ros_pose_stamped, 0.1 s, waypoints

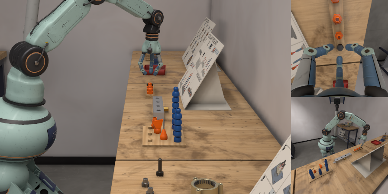R 443 358 953, -4 1 -100, -81 58 3, 36, tips 0 -26 147, 23 13 146, -22 13 146. Base. Camera 405 -1854 1410, 1 97 -25, 100 -1 0
pose: {position: {x: 0.4426, y: 0.3576, z: 0.9526}, orientation: {x: 0.456, y: -0.890, z: -0.011, w: 0.016}}
gripper: {position: 0.0364}
thumb: {thumb_x: 0.0000, thumb_y: -0.0263, thumb_z: 0.1468}
index: {index_x: 0.0226, index_y: 0.0133, index_z: 0.1463}
middle: {middle_x: -0.0225, middle_y: 0.0131, middle_z: 0.1462}
base: {forward: 0.0000, left: 0.0000, turn_left: 0.000}

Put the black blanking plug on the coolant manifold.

pose: {position: {x: 0.4453, y: 0.3818, z: 0.9276}, orientation: {x: 0.494, y: -0.869, z: -0.003, w: 0.005}}
gripper: {position: 0.0368}
thumb: {thumb_x: 0.0000, thumb_y: -0.0267, thumb_z: 0.1470}
index: {index_x: 0.0228, index_y: 0.0134, index_z: 0.1467}
middle: {middle_x: -0.0226, middle_y: 0.0132, middle_z: 0.1467}
base: {forward: 0.0002, left: -0.0004, turn_left: 0.000}
